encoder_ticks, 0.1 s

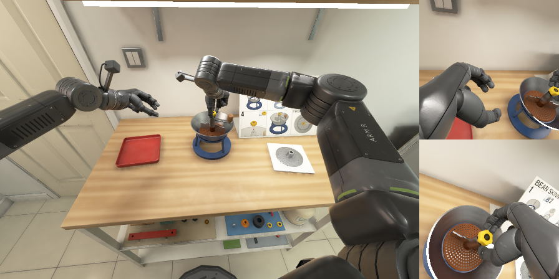R joints 101 36 -93 87 60 -91 88, 594 -231 195, 1 0 -100, 78 -62 1, 33, tips 15 23 124, 23 71 126, 6 71 125, -10 40 65, -21 38 58. L joints 93 29 -84 79 87 -41 62, 614 -10 243, -6 -70 -71, -100 9 0, 40, tips 15 -19 124, 24 -74 125, 7 -75 125, -10 -41 66, -21 -39 60. Torso joints 312. Base. Head -20 41. Camera 86 -29 549, 69 -26 -68, -34 -94 1
3195,2456,985,3032,2730,1012,3050,33,15,23,124,23,71,126,6,71,125,-10,40,65,-21,38,58,3101,2380,1088,2952,3041,1586,2749,40,15,-19,124,24,-74,125,7,-75,125,-10,-41,66,-21,-39,60,312,0,0,2048,1822,2517

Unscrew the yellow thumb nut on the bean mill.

3187,2335,984,2870,2762,824,3298,31,15,25,124,23,68,125,6,69,125,-10,40,66,-21,39,59,3101,2381,1089,2953,3040,1585,2750,41,15,-19,124,24,-74,126,7,-75,125,-10,-40,66,-21,-39,59,312,0,0,2048,1822,2517
